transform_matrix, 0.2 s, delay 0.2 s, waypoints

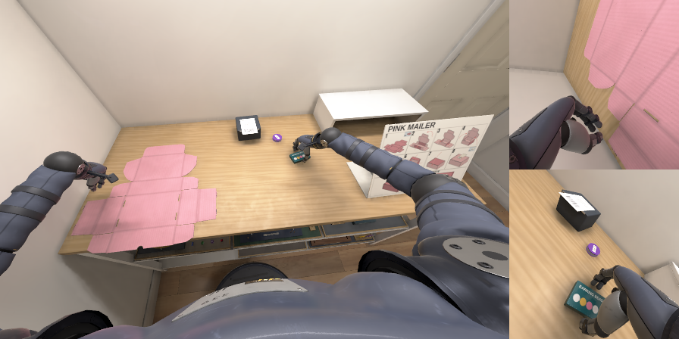R 609 -323 828, 0 0 -100, 98 19 0, 63, tips 15 8 124, 24 85 125, 7 85 125, -10 40 65, -22 40 58. L 543 524 889, -19 53 -83, -96 7 27, 5, tips 15 -37 124, 24 -57 126, 6 -57 125, -10 -40 66, -22 -39 60. Base. Head -10 55. Camera 122 -13 1449, 57 -10 -81, -18 -98 0
right matrix: -0.190 0.982 -0.002 0.609 0.982 0.190 -0.004 -0.323 -0.003 -0.003 -1.000 0.828; gripper: 0.063; thumb: 0.015 0.008 0.124; index: 0.024 0.085 0.125; middle: 0.007 0.085 0.125; ring: -0.010 0.040 0.065; little: -0.022 0.040 0.058
left matrix: -0.201 -0.961 -0.188 0.543 -0.844 0.072 0.532 0.524 -0.498 0.265 -0.826 0.889; gripper: 0.005; thumb: 0.015 -0.037 0.124; index: 0.024 -0.057 0.126; middle: 0.006 -0.057 0.125; ring: -0.010 -0.040 0.066; little: -0.022 -0.039 0.060
base: 0.000 0.000 0.000
head: -0.176 0.951

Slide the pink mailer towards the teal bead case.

right matrix: -0.190 0.982 -0.002 0.588 0.982 0.190 -0.004 -0.285 -0.003 -0.003 -1.000 0.875; gripper: 0.064; index: 0.024 0.086 0.125; middle: 0.007 0.086 0.125; ring: -0.010 0.041 0.066; little: -0.021 0.039 0.060
left matrix: -0.195 -0.963 -0.186 0.543 -0.850 0.071 0.522 0.524 -0.489 0.260 -0.832 0.889; middle: 0.006 -0.057 0.126; ring: -0.010 -0.040 0.067; little: -0.021 -0.039 0.060
